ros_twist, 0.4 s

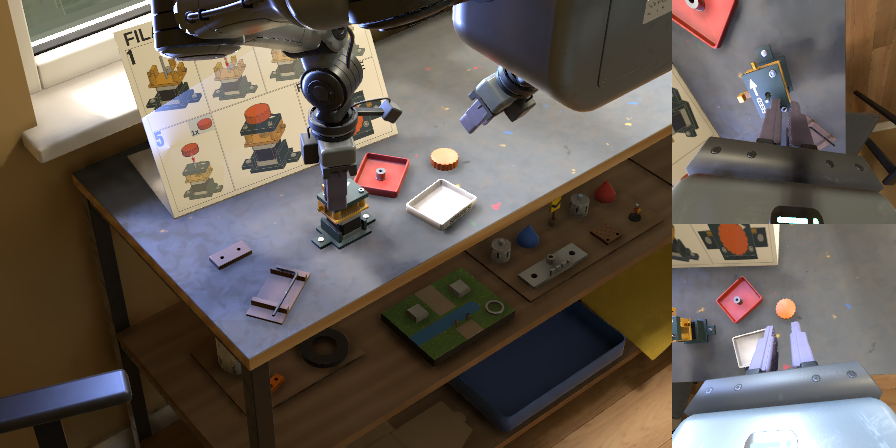R 389 -215 125, 54 5 -84, 9 -100 0, 22. L 406 48 91, 0 0 -100, -89 45 0, 13. Base. Camera -629 799 1148, 61 -44 -66, -60 -80 -2

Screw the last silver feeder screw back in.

right_twist: {linear: {x: 0.000, y: 0.000, z: 0.000}, angular: {x: 0.00, y: 0.00, z: 0.00}}
right_gripper: {position: 0.022}
left_twist: {linear: {x: 0.000, y: 0.000, z: 0.001}, angular: {x: 0.00, y: 0.01, z: 2.13}}
left_gripper: {position: 0.013}
cmd_vel: {linear: {x: 0.000, y: 0.000}, angular: {z: 0.000}}
